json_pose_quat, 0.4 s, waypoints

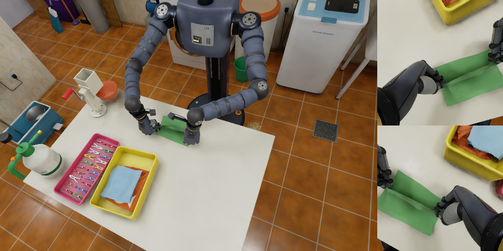R 588 -88 915, -57 22 -79, 82 6 -58, 0, tips 14 38 122, 21 48 125, 3 45 125, -12 47 122, -28 48 110. L 575 77 916, -54 -30 -79, -82 -6 58, 0, tips 12 -45 124, 22 -52 126, 1 -52 127, -13 -47 122, -27 -49 109. Base. Camera 1043 398 1879, -45 -30 -84, -38 92 -12
{"right": {"position": [0.588, -0.088, 0.915], "rotation": [0.297, -0.671, -0.666, 0.133], "gripper": 0.000, "thumb": [0.014, 0.038, 0.122], "index": [0.021, 0.048, 0.125], "middle": [0.003, 0.045, 0.125], "ring": [-0.012, 0.047, 0.122], "little": [-0.028, 0.048, 0.110]}, "left": {"position": [0.575, 0.077, 0.916], "rotation": [0.303, 0.718, -0.616, -0.114], "gripper": 0.000, "thumb": [0.012, -0.045, 0.124], "index": [0.022, -0.052, 0.126], "middle": [0.001, -0.052, 0.127], "ring": [-0.013, -0.047, 0.122], "little": [-0.027, -0.049, 0.109]}, "base": [0.000, 0.000, 0.000]}

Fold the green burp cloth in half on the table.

{"right": {"position": [0.595, -0.090, 0.911], "rotation": [0.318, -0.683, -0.640, 0.150], "thumb": [0.019, 0.065, 0.109], "index": [0.019, 0.028, 0.115], "middle": [0.005, 0.038, 0.120]}, "left": {"position": [0.592, 0.078, 0.912], "rotation": [0.321, 0.698, -0.623, -0.144], "thumb": [0.020, -0.079, 0.105], "index": [0.019, -0.029, 0.115], "middle": [0.005, -0.039, 0.120], "little": [-0.028, -0.050, 0.109]}}
